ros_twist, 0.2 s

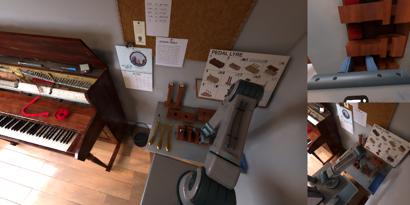R 439 -98 33, 0 0 -100, 100 7 0, 32. Base. Camera -2 172 920, 62 18 -76, 28 -96 0

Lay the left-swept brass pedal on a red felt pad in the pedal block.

twist: {linear: {x: 0.001, y: 0.000, z: 0.099}, angular: {x: 0.00, y: 0.00, z: 0.00}}
gripper: {position: 0.032}
cmd_vel: {linear: {x: 0.000, y: 0.000}, angular: {z: 0.00}}
